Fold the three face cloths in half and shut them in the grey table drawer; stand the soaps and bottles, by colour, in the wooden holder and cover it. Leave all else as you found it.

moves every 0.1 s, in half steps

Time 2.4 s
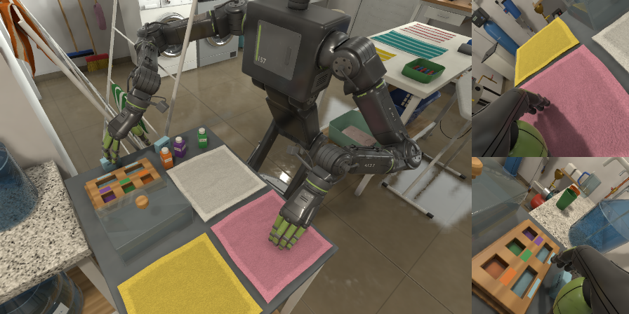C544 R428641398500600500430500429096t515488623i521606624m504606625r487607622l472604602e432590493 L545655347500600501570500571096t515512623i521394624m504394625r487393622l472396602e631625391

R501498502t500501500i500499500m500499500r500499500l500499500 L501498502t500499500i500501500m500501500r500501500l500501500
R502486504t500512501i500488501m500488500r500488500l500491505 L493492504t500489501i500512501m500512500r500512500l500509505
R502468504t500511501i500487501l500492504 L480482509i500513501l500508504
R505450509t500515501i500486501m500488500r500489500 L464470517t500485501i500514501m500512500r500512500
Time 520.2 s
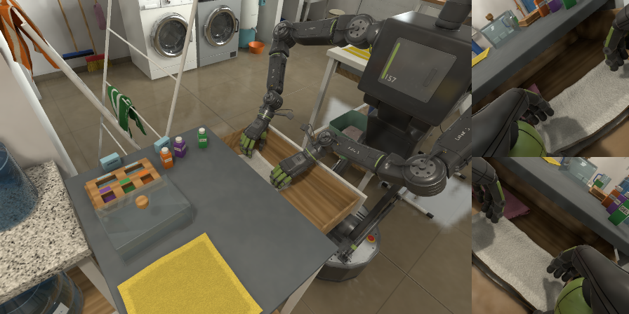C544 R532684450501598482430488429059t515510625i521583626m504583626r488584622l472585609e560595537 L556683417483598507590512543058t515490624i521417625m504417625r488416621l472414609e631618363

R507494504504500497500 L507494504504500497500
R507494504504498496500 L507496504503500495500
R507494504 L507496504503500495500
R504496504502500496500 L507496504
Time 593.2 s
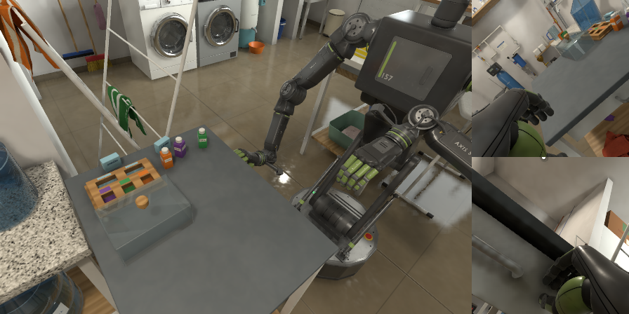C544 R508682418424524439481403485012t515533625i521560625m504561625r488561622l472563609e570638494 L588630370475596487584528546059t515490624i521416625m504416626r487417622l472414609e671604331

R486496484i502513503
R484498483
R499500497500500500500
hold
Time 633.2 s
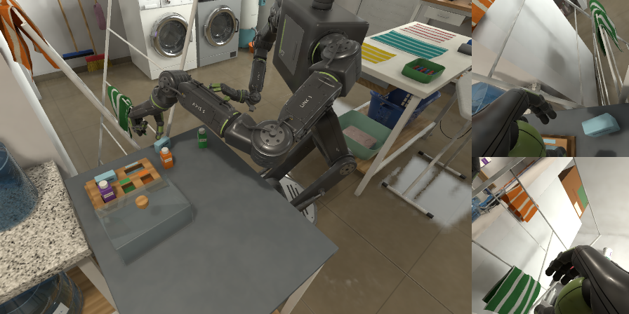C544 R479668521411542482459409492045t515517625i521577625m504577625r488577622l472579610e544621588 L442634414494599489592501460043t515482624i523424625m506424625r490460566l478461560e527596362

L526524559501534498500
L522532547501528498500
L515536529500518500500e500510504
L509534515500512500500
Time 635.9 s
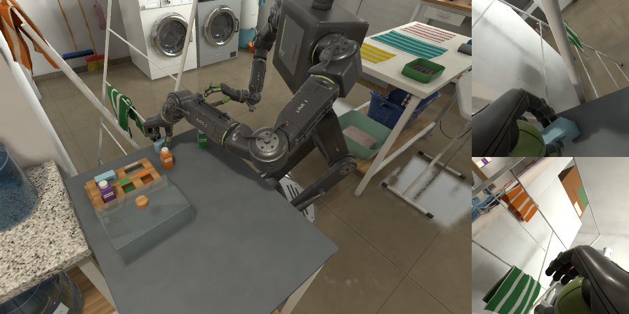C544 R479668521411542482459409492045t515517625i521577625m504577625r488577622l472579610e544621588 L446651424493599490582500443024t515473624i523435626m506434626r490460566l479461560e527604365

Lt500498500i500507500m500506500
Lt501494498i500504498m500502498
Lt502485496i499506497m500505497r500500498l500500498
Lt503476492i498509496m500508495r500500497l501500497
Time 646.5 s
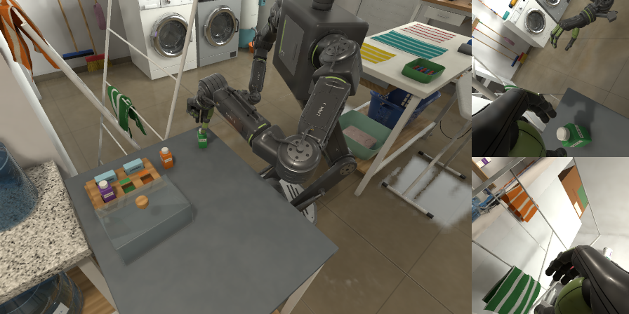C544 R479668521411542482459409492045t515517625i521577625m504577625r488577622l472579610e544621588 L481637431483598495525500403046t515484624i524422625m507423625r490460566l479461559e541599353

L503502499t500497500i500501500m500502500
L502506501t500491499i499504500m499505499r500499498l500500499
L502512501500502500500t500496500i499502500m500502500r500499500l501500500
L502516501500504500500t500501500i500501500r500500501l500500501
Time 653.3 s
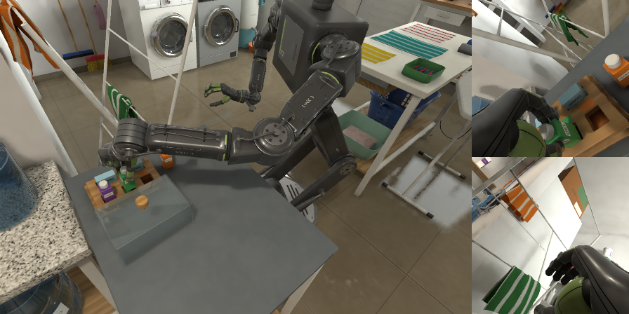C544 R479668521411542482459409492045t515517625i521577625m504577625r488577622l472579610e544621588 L433639374486598489563500422025t516474624i524434625m507434625r490457556l478458551e526594361

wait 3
L503496502
hold
L503496502
L502496501
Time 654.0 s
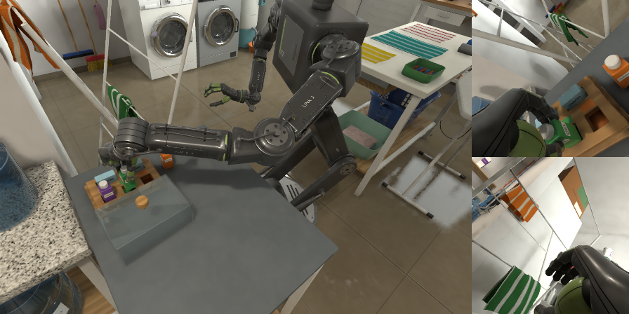C544 R479668521411542482459409492045t515517625i521577625m504577625r488577622l472579610e544621588 L433638374486598489563500422025t516474624i524434625m507434625r490457556l478458551e527594361

hold
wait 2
L499500502
L496502502
L496504502
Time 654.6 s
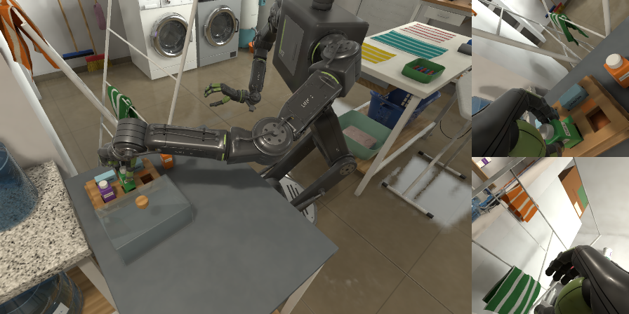C544 R479668521411542482459409492045t515517625i521577625m504577625r488577622l472579610e544621588 L432639374486598489563500422025t516474624i524434625m507434625r490457556l478458551e526594362

L500504500
L502506501
L503506499
L503506502
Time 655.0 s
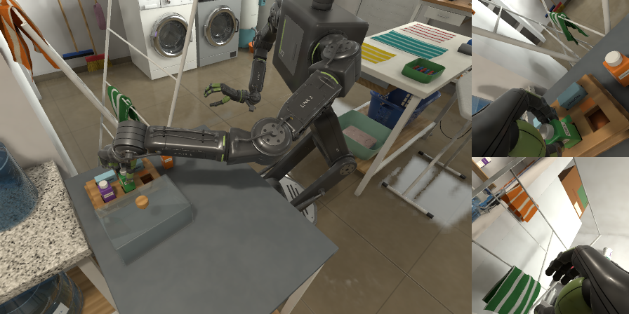C544 R479668521411542482459409492045t515517625i521577625m504577625r488577622l472579610e544621588 L432641374486598489563500422025t516474624i524434625m507434625r490457556l478458551e526595362

L502506501
L502506501
L502506501
L503504499
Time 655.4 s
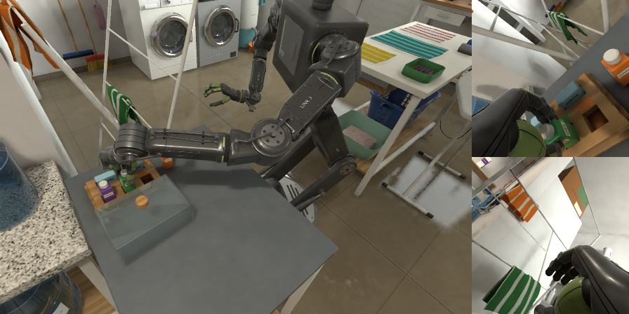C544 R479668521411542482459409492045t515517625i521577625m504577625r488577622l472579610e544621588 L432643375486598489563501422024t516474624i524434625m507434625r490457556l478458551e526595363

L503506499
L503508499
L503506499m499510497
L503506499
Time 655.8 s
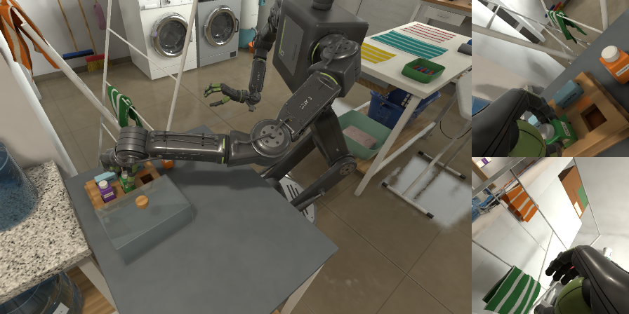C544 R479668521411542482459409492045t515517625i521577625m504577625r488577622l472579610e544621588 L432644375486598489563501422025t516474624i524434625m506434625r490457556l478458551e526596363

L503506499
L503506499
L503506499
L503498499
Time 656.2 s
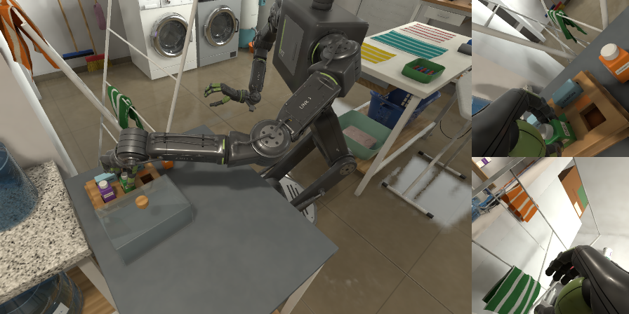C544 R479668521411542482459409492045t515517625i521577625m504577625r488577622l472579610e544621588 L431645375486598489563501422024t515473624i524434625m506434625r490457556l478458551e526597363

hold
L503498499
hold
hold
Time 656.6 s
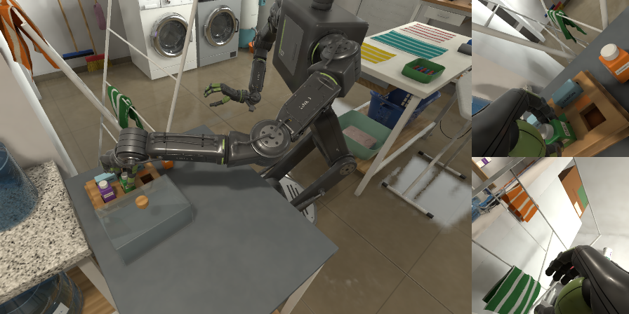C544 R479668521411542482459409492045t515517625i521577625m504577625r488577622l472579610e544621588 L432645374486598489563501422025t515473624i524434625m506434625r490457556l478458551e526597363

hold
Lt502481495i498510497m500509497
Lt501492498i499504499m500504499
Lt500501500i500499500m500499500
Lt500503500i501497500m500497500
Lt500505500i500496500m500495500
Lt500508500i500492500m500491500r500500503l501502502
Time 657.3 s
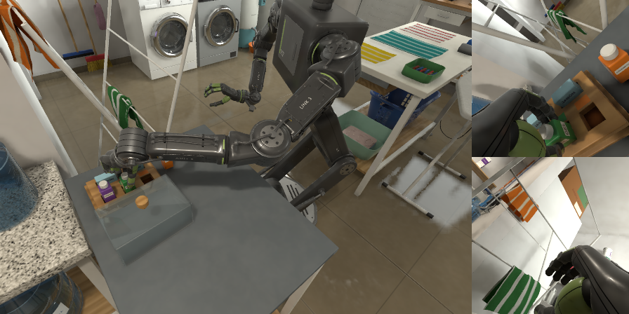C544 R479668521411542482459409492045t515517625i521577625m504577625r488577622l472579610e544621588 L432645374486598489563500422029t515476624i524432625m506431626r490457556l478458551e526597363

Lt500506500m500493500r500501504l501502503
Lt500503500i500496500m500496500r500503505l501502506
Lr500502506l500501505
Lr500500504l500501503
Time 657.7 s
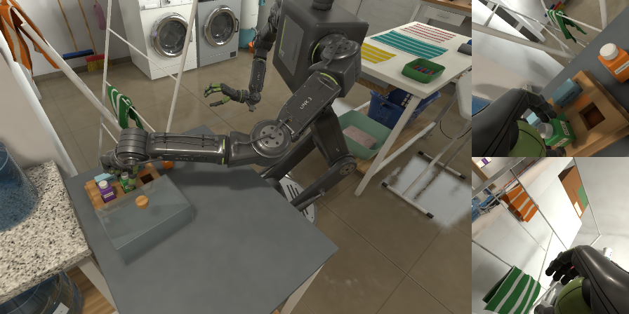C544 R479668521411542482459409492045t515517625i521577625m504577625r488577622l472579610e544621588 L432645374486598489563500422043t515482624i524425625m507424626r490460562l479461556e526597363

Lr500499503l500500502
Lr500500502l500500502
hold
L503490502
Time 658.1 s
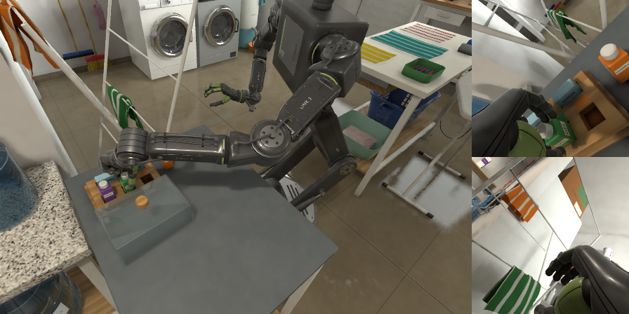C544 R479668521411542482459409492045t515517625i521577625m504577625r488577622l472579610e544621588 L432645374486598489563500422042t515482624i524425625m507424626r490460565l478461559e526597363

L503480502r500500501
L503474499
L503472499
L503472499
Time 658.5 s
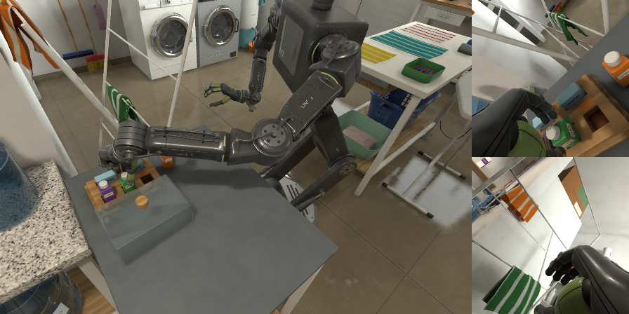C544 R479668521411542482459409492045t515517625i521577625m504577625r488577622l472579610e544621588 L432641374486598489563500422042t515482624i524425625m507424626r490459566l478461559e526595362

L502472501
L502474501
L502474501
L502482501
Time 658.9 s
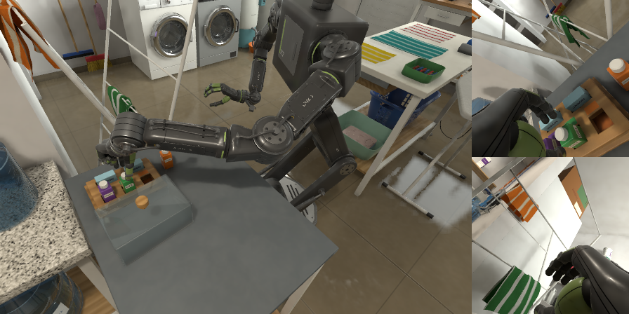C544 R479668521411542482459409492045t515517625i521577625m504577625r488577622l472579610e544621588 L432635374486598489563500422042t515482624i524425625m507424626r490459566l478461559e526593362

hold
hold
L510492511t500502500i500498500m500499500
L517488525
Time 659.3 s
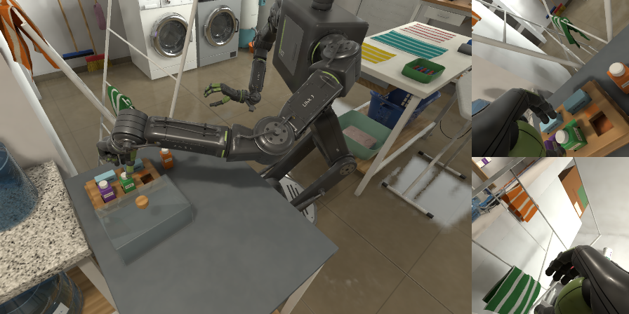C544 R479668521411542482459409492045t515517625i521577625m504577625r488577622l472579610e544621588 L432634375486598489563500422043t515482624i524425625m507424626r490459566l478461559e526593361

L529488540
L537492550500502500500
L543496556500504500500
L543498556500506500500
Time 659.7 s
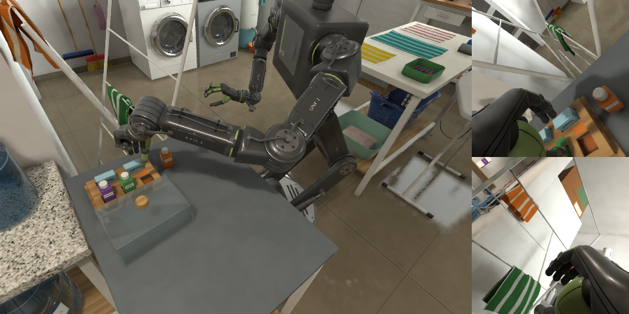C544 R479668521411542482459409492045t515517625i521577625m504577625r488577622l472579610e544621588 L441633387486598489561500421046t515483624i524423625m507423626r490459566l478461559e532595357

L543500556500506500500
L543500556501506498500e520500487
L543508556
L539512551500504500500
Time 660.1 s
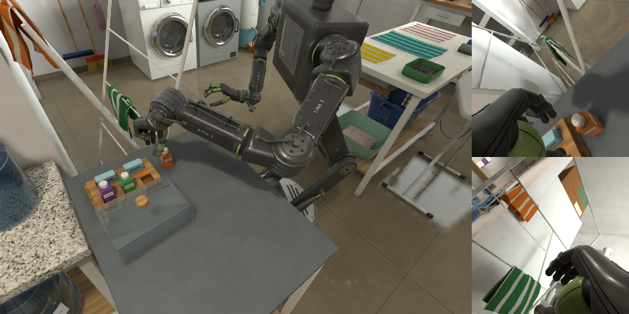C544 R479668521411542482459409492045t515517625i521577625m504577625r488577622l472579610e544621588 L449634398486598490559500419046t515484624i524423625m507423626r490459566l478461559e537596355

L532514542500504500500
L522512528502504501500
L512506515
hold
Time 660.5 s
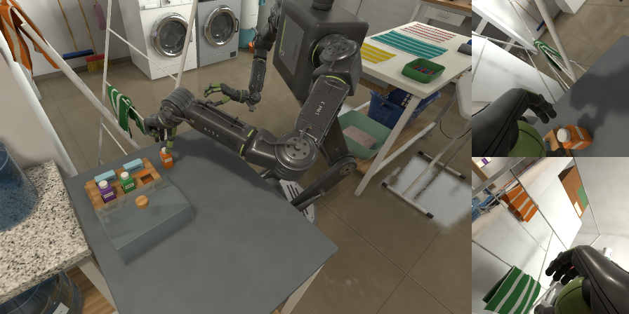C544 R479668521411542482459409492045t515517625i521577625m504577625r488577622l472579610e544621588 L454636404485598491557501418046t515484624i524423625m507423626r490459566l478461559e539598354

hold
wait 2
L502502501t501497500i500502500m500502499
L502508501t501492500i500504500m500504499r500500498l501500499
L503514499498500499500t500497500i500501500m500502500r500501500l501500500
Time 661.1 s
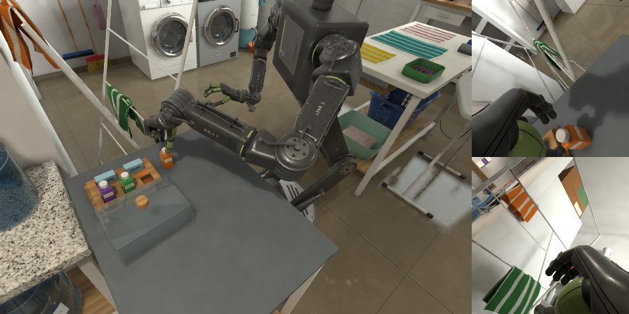C544 R479668521411542482459409492045t515517625i521577625m504577625r488577622l472579610e544621588 L454637405485598491557501418041t515481624i524425625m507425625r490459566l478461559e539598354

L503516499t500501500m500500501
L502516501i500499500r500500501l500500501
L502516501m500499500
L502518501500502500500
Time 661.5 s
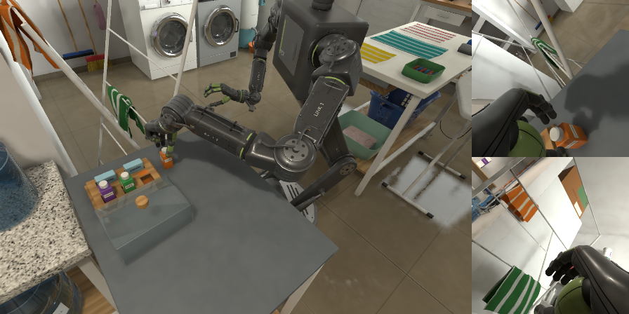C544 R479668521411542482459409492045t515517625i521577625m504577625r488577622l472579610e544621588 L453642404486598490556500417042t515482624i524424625m507425626r490460566l479461560e539599355

L503518502
L503518502
L503516499
L501512498
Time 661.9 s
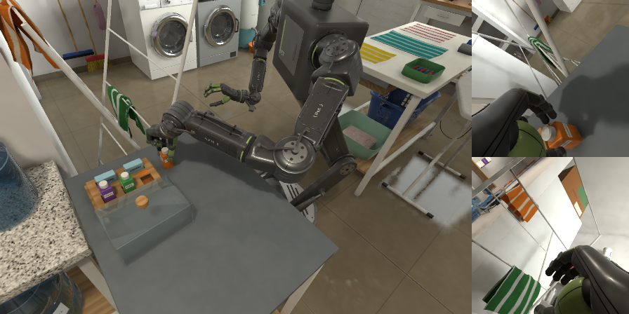C544 R479668521411542482459409492045t515517625i521577625m504577625r488577622l472579610e544621588 L454646405486599490556500417042t515482624i524424625m507425625r490460566l479461560e539601355

L502508501
L502504501
hold
L503498499
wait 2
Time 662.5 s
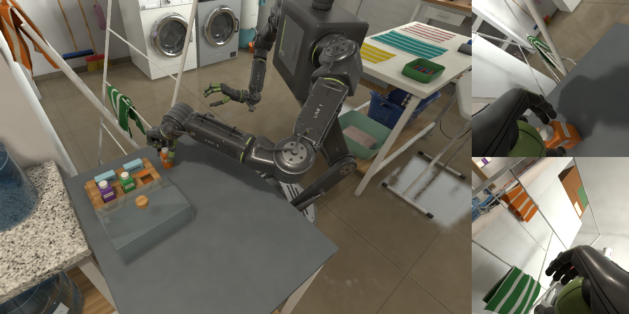C544 R479668521411542482459409492045t515517625i521577625m504577625r488577622l472579610e544621588 L454647405486599490556500417042t515482624i524424625m507425625r490460566l479461560e539602356

hold
Lt500495500i500505500m500505500
hold
Li500505500m500505500
Lt500496500i500505500m500505500
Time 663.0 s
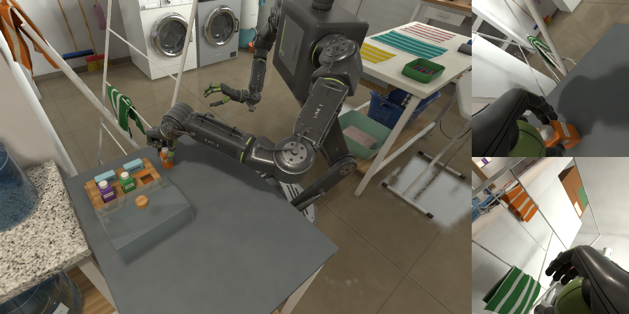C544 R479668521411542482459409492045t515517625i521577625m504577625r488577622l472579610e544621588 L454647405486599490556500417033t515478624i524429625m507429625r490460566l479461560e539602356

Li500505500m500505500
Lt500496500i500505500m500505500
Lt500499500i500505500m500505500
Lt500496499i500502499m500502499
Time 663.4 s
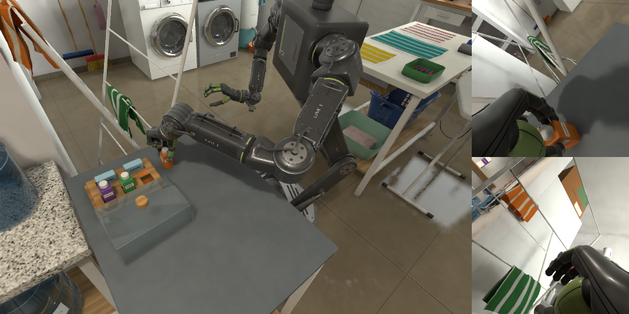C544 R479668521411542482459409492045t515517625i521577625m504577625r488577622l472579610e544621588 L454647405486599490556500417028t515476625i524434626m507434626r490460566l479461560e539602356

Lt501487497i499505498m499505498r500500498l500500498
Lt502478494i498508497m499508496r500500497l501500497
Lt502477493i498510497m499510496
Lt502477493i499511497m500511496r500500497l501499497
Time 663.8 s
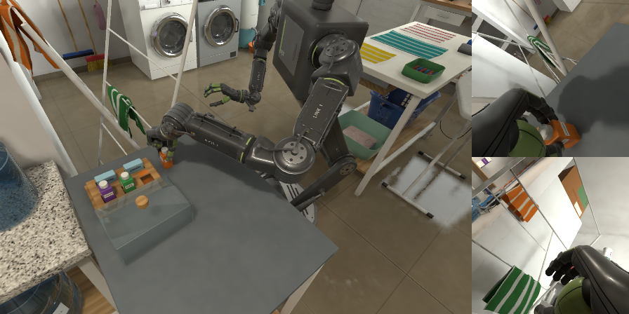C544 R479668521411542482459409492045t515517625i521577625m504577625r488577622l472579610e544621588 L454647405486599490556500417025t515474624i523434625m506434625r490460563l479461557e539602356

Li499512497r500500497
Ll500500498
Lr500500497l500500498
hold
Lr500500497l500499498
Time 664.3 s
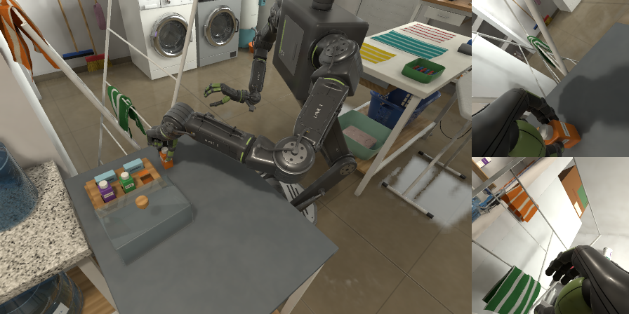C544 R479668521411542482459409492045t515517625i521577625m504577625r488577622l472579610e544621588 L454647405486599490556500417025t515474624i524435625m507434625r491460560l479460554e540602355

hold
hold
L502484501r499499499l500499498
L503470499
L502458497
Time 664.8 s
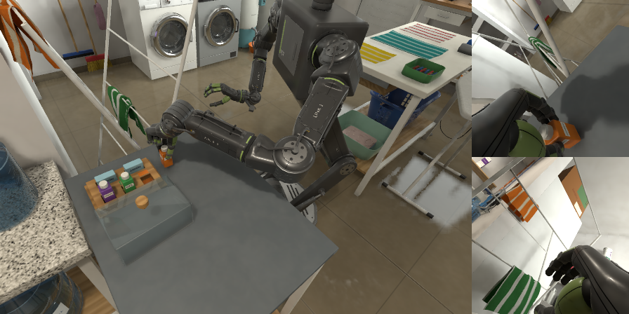C544 R479668521411542482459409492045t515517625i521577625m504577625r488577622l472579610e544621588 L454645405486599490556500417025t515474624i524435625m507434625r490459557l479459552e539601355

L499452490500498500500r500499499
L496452476500496500500
L492458461500496500500
L487474454500494500500r500498499
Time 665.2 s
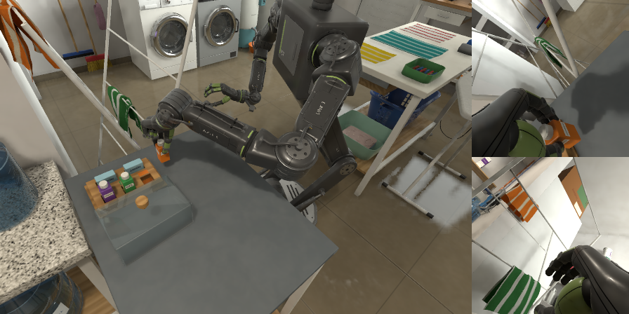C544 R479668521411542482459409492045t515517625i521577625m504577625r488577622l472579610e544621588 L452635400486598490558500418025t515474624i524435625m507434625r490459556l478459551e539597354

L482486450500494500500
L477494450500494500500
L474498452
L470506457499496502500
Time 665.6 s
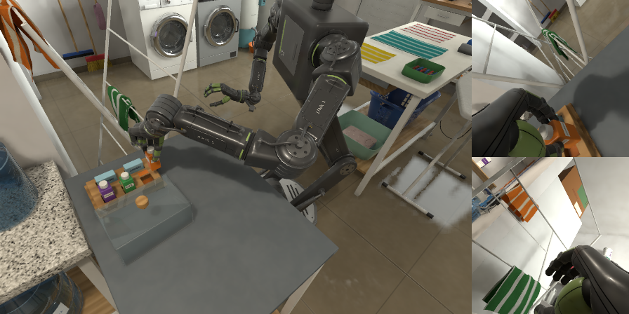C544 R479668521411542482459409492045t515517625i521577625m504577625r488577622l472579610e544621588 L447634389487599490561500421025t515474624i524435625m507434625r490457556l478459551e538596354

L473514464499496502500
L484518478
L494518491
L500512500
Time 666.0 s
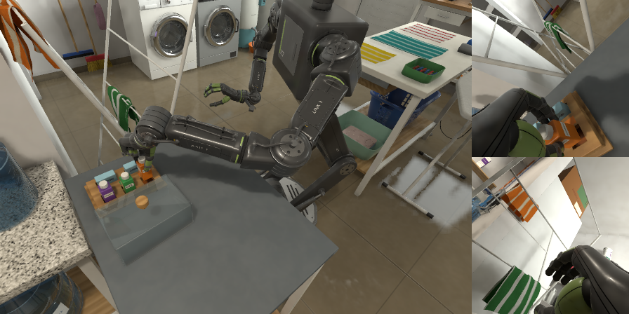C544 R479668521411542482459409492045t515517625i521577625m504577625r488577622l472579610e544621588 L443638383486598489562500422025t515474624i524435625m507434625r490457556l478459551e535597356

L502504501
hold
hold
hold
L504500500
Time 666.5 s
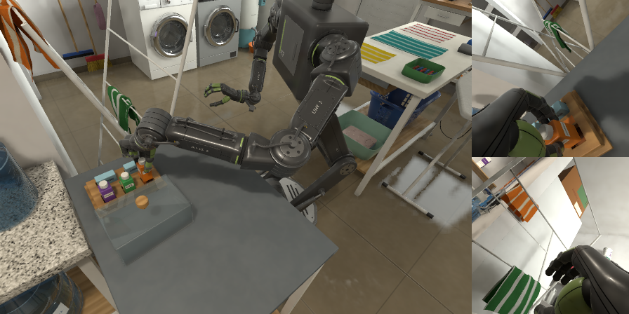C544 R479668521411542482459409492045t515517625i521577625m504577625r488577622l472579610e544621588 L442639383486598489562500422025t515474624i524435625m507434625r490457556l478459551e535597356

L506502502
L504502500
L503504499
L502506501
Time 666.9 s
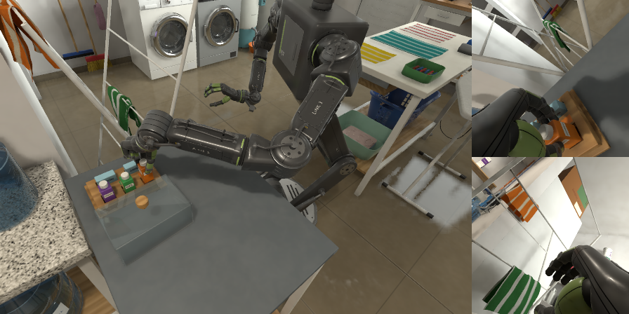C544 R479668521411542482459409492045t515517625i521577625m504577625r488577622l472579610e544621588 L443640383486598489562500422025t515474624i524435625m507434625r490457556l478459551e536598356

L502506501
L502506501
L502506501
L502506501
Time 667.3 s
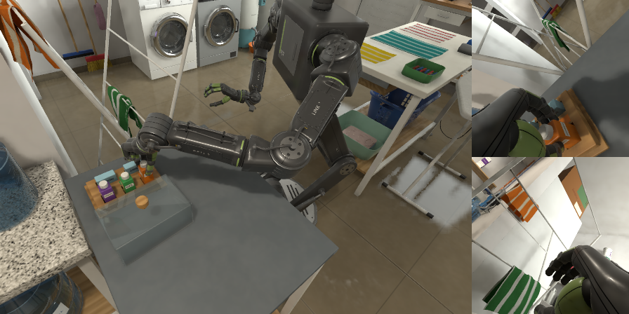C544 R479668521411542482459409492045t515517625i521577625m504577625r488577622l472579610e544621588 L443642383486598489562500422025t515474624i524435625m507434625r490457556l478459551e536598356

L503506499
L503506499
L503506499
L503506499
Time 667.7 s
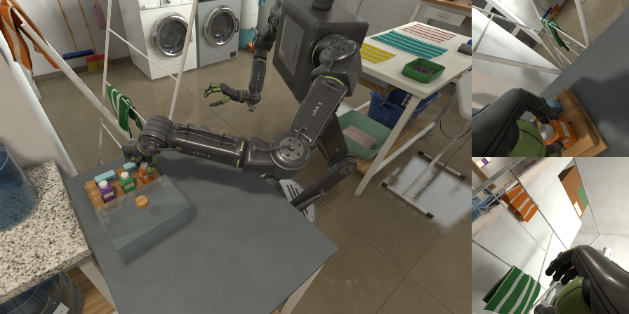C544 R479668521411542482459409492045t515517625i521577625m504577625r488577622l472579610e544621588 L443644384486598489562500422025t515474624i524434625m507434625r490457556l478459551e536599356

L503506499
L503506499e498496499
L503506499
L503506499
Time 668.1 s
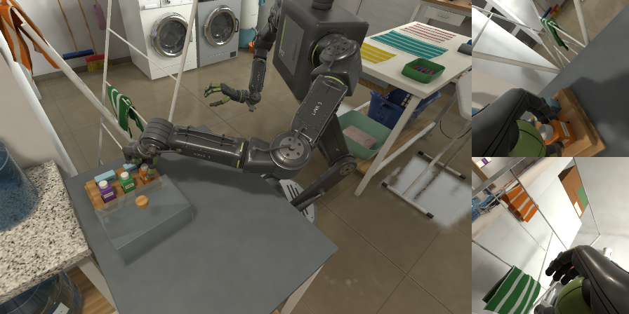C544 R479668521411542482459409492045t515517625i521577625m504577625r488577622l472579610e544621588 L443645384486598489562500422025t515474624i524435625m507434625r490457556l478459551e536599356

L503508499
L503496499
hold
hold
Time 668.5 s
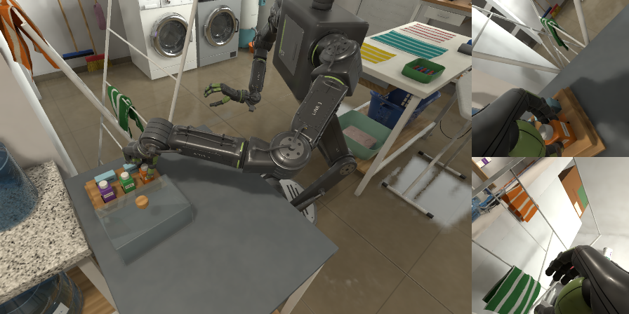C544 R479668521411542482459409492045t515517625i521577625m504577625r488577622l472579610e544621588 L443645383486598489562500422025t515474624i524435625m507434625r490457556l478459551e536599356

hold
hold
L502498501
Lt501488497i499506498m499506498
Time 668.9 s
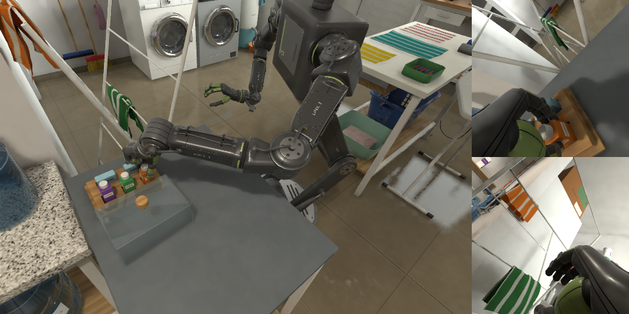C544 R479668521411542482459409492045t515517625i521577625m504577625r488577622l472579610e544621588 L443645383486598489562500422025t515474624i524435625m507434625r490457556l478459551e536599356

L502498501t500499500i500501500m500501500
Lt500502500i500498500m500498500
Lt500504500i500496500m500496500
Lt500507500i500491500m500490500r500501502l500501501
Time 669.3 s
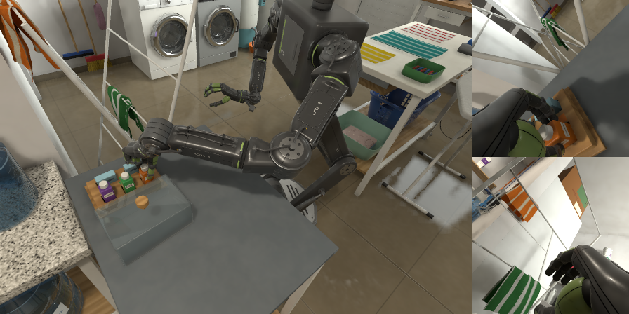C544 R479668521411542482459409492045t515517625i521577625m504577625r488577622l472579610e544621588 L443645383486598489562500422031t515478624i524432625m506432625r490457556l478459551e536599356

Lt500507500i500492500r500502504l500501503
Lt500504500m500494500r500503505l500501503
Lt500501500m500499500r500501506l501501506
Ll500500504
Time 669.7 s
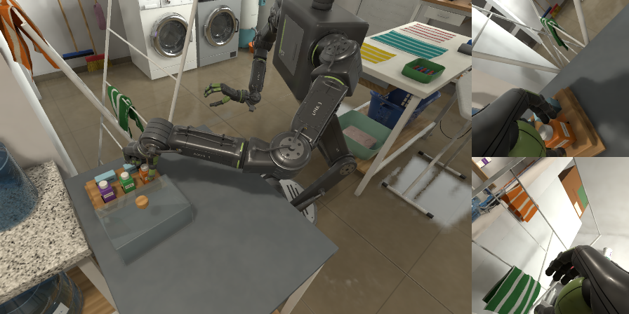C544 R479668521411542482459409492045t515517625i521577625m504577625r488577622l472579610e544621588 L443645383486598489562500422043t515483624i524425625m506424626r490460561l478460555e536599356

Lr500500504l500500503
Lt500499500l500500502
Lr500500502
L502494501
L502484501r500500501l500500501
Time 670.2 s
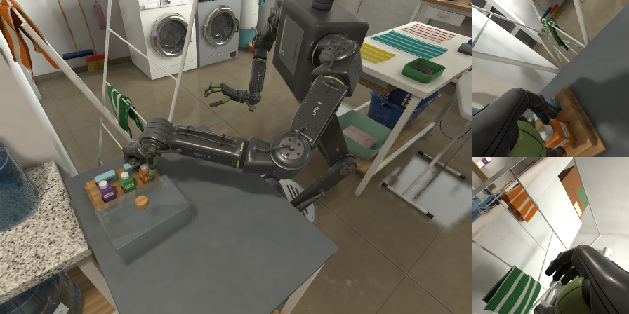C544 R479668521411542482459409492045t515517625i521577625m504577625r488577622l472579610e544621588 L443645384486598489562500422042t515482624i524425625m506425626r490459565l478460559e536599356

L503474499
L503472499
L502474501l501501501
L502474501
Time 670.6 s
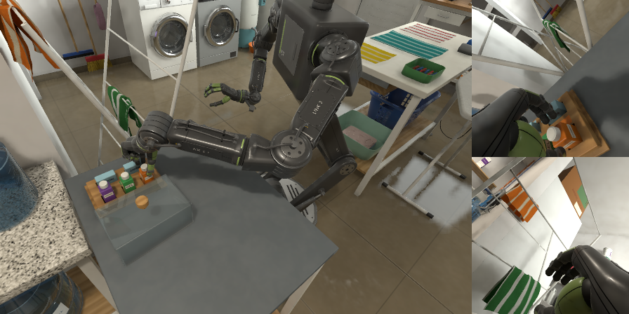C544 R479668521411542482459409492045t515517625i521577625m504577625r488577622l472579610e544621588 L443640384486598489562500422042t515482624i524425625m506425626r490460566l478460559e536597356

L503474499
L503474499
L502478501
hold
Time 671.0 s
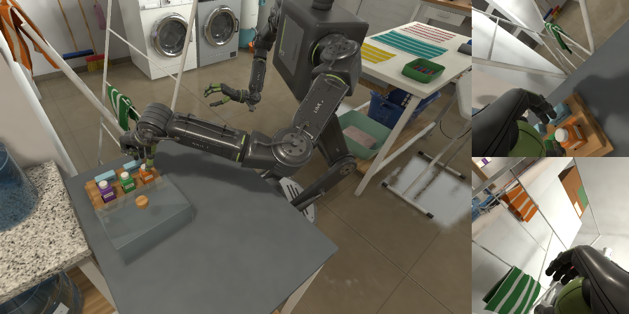C544 R479668521411542482459409492045t515517625i521577625m504577625r488577622l472579610e544621588 L443635384486598489562500422042t515482624i524425625m506425626r490460566l479461560e536595355

hold
hold
hold
L505486489t500501500i500499500m500499500
L507474474
